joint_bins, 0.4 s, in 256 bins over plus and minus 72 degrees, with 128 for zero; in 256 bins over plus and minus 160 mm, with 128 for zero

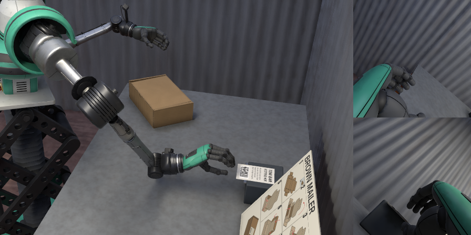R joints 59 74 -111 86 -52 -79 142, 489 -555 866, 73 -54 -42, 46 -6 89, 26, tips 15 27 124, 21 68 125, 4 67 126, -13 68 121, -27 70 109. L joints 19 21 1 92 83 -55 21, 571 156 979, 8 -96 -27, -100 -8 0, 55, tips 15 -12 124, 21 -82 125, 4 -82 125, -13 -82 122, -28 -84 110. Torso joints 286. Base. Camera -170 -1472 1727, 39 75 -53, 90 -44 4

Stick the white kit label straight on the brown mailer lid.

126 118 129 109 127 130 135 48 128 131 128 128 124 128 128 125 128 128 126 128 128 126 128 128 128 128 128 128 128 128 145 128 128 128 128 128 128 128 128 128 128 128 128 128 128 128 128 128 128 128
